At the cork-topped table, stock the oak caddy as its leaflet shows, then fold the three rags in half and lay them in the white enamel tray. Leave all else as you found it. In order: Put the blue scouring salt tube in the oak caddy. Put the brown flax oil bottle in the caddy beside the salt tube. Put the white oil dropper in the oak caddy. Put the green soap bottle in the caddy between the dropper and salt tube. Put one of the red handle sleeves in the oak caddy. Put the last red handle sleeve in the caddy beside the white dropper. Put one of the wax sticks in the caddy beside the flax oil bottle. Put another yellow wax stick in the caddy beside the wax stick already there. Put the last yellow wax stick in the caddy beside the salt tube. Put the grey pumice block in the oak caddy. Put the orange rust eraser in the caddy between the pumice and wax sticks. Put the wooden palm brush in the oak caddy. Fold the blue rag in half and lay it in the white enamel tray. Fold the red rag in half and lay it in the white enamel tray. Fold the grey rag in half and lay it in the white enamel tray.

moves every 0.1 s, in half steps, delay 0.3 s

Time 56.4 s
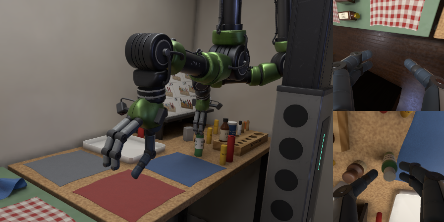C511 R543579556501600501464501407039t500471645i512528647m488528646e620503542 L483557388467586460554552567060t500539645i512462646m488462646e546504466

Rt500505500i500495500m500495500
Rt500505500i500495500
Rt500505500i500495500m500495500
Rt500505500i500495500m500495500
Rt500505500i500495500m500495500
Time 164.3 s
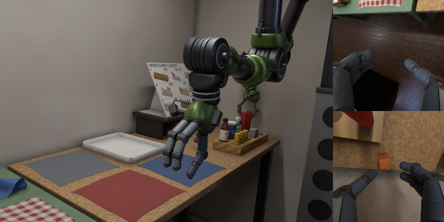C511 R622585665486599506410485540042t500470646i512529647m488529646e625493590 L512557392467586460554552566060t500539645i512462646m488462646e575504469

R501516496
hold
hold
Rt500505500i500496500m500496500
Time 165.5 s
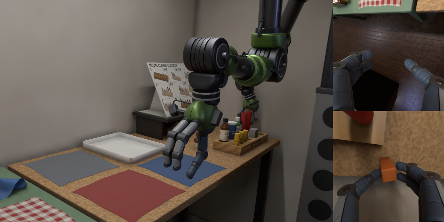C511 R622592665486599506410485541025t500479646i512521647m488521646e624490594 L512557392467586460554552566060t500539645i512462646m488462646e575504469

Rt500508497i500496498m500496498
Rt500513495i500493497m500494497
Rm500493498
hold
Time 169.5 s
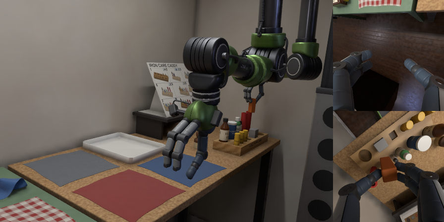C511 R614552616486599491412484455021t500481645i512519646m488520646e635504533 L512557392467586460554552566060t500539645i512462646m488462646e575504469

R482538445500460500500
R481554455500462500500
R481570460500468500500
R485582470500478503500
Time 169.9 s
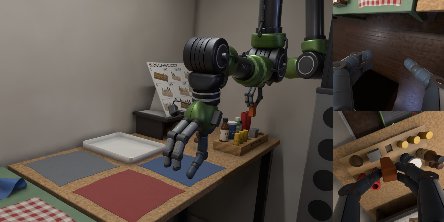C511 R611556605489599488426484435021t500481645i512519646m488520646e641502523 L512557392467586460554552566060t500539645i512462646m488462646e575504469

R490586479
R496580490
R499568496
R500548500500500500500
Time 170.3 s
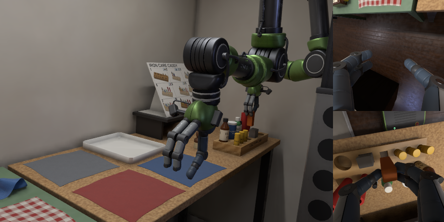C511 R608570599490599486436483425021t500481645i512519646m488519646e645501520 L512557392467586460554552566060t500539645i512462646m488462646e575504469

R500532500
hold
R501508499
hold
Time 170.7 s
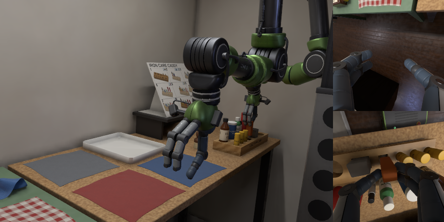C511 R608578599490598486436483425021t500481645i512519646m488519646e645501521 L512557392467586460554552566060t500539645i512462646m488462646e575504469

hold
hold
hold
hold
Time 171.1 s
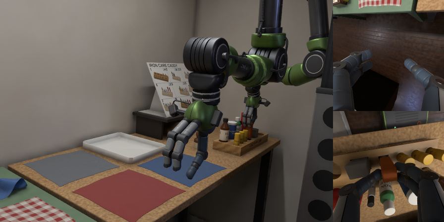C511 R608579599490599486436483425021t500481645i512519646m488519646e645501521 L512557392467586460554552566060t500539645i512462646m488462646e575504469

hold
R501500501500498500500
R501502501501496499500
R500504500
R500506500501496499500
R500508500
R500510500
R500512500
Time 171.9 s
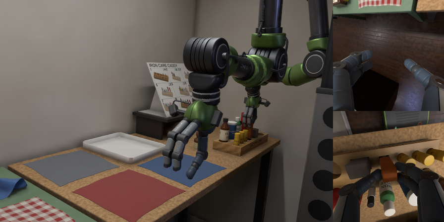C511 R608580599491599486437484424021t500481645i512519646m488519646e645501521 L512557392467586460554552566060t500539645i512462646m488462646e575504469

R500514500t500509497i500492498m500491497
R501514499
R501512499
R501512499
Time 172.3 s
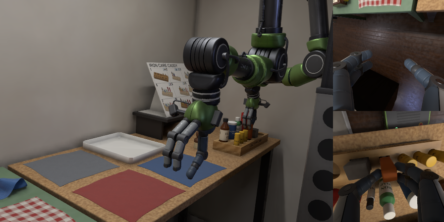C511 R608581599492599486438484423021t500481645i512519646m488519646e644501522 L512557392467586460554552566060t500539645i512462646m488462646e575504469

R500512500
R500514500
R500512500
R503512500
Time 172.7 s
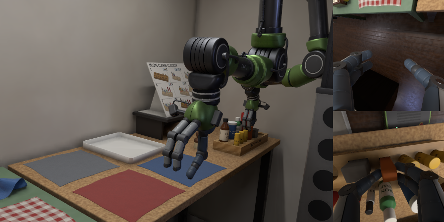C511 R608584599492599486438484423021t500481645i512519646m488519646e644502522 L512557392467586460554552566060t500539645i512462646m488462646e575504469

R503512500
R501512499
R500510500
R500510500
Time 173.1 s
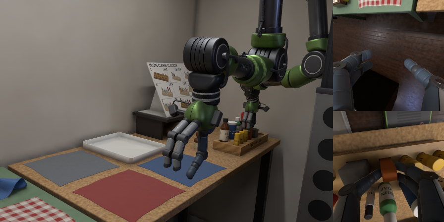C511 R608586599492599486438484423021t500481645i512519646m488519646e644502523 L512557392467586460554552566060t500539645i512462646m488462646e575504469

hold
R501508501
R501498501
hold
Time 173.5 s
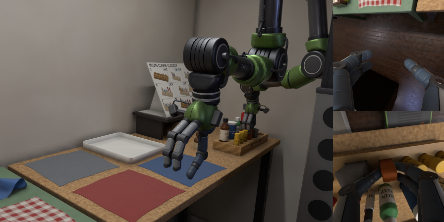C511 R608588599492599487438484423021t500481645i512519646m488519646e644502523 L512557392467586460554552566060t500539645i512462646m488462646e575504469

hold
hold
hold
hold
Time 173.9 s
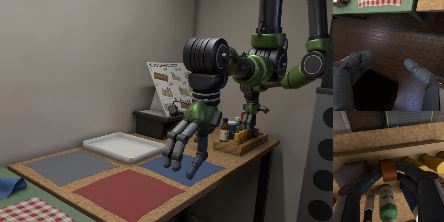C511 R608588599492599487438484423021t500481645i512519646m488519646e644502523 L512557392467586460554552566060t500539645i512462646m488462646e575504469

Rt500505498i500495498m500495498
R503500500t500501500i500499500m500499500
Rt500499500i500501500m500501500
Rt500497500i500503500m500502500
Rt500496500i500503500m500503500
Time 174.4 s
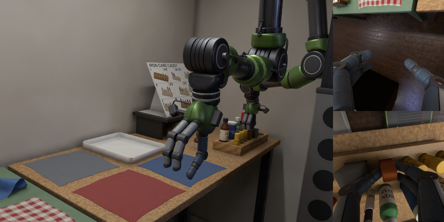C511 R608587599492599486438484423022t500480645i512519646m488520646e644502523 L512557392467586460554552566060t500539645i512462646m488462646e575504469

hold
hold
Rt500496501m500500499
Rt500495501m500499500
